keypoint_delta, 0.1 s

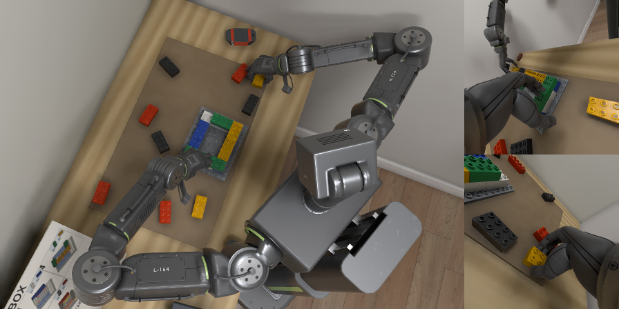R 213 1318 630, 0 100 0, -94 0 35, 27, tips 12 18 104, 20 57 105, 5 58 105, -9 36 47, -19 36 43. L 23 1258 312, 0 100 0, -77 0 -64, 51, tips 13 -8 104, 20 -71 105, 5 -71 105, -8 -33 55, -18 -33 50. Base. Camera 1346, 9 96 27, 100 -10 0

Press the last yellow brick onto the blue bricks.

R500500500486501506514501495t501515497i499492498m499493498r500500500l500500500 L503500472487501512513501489i500500500m500500500r500500500l500499500 B500500500
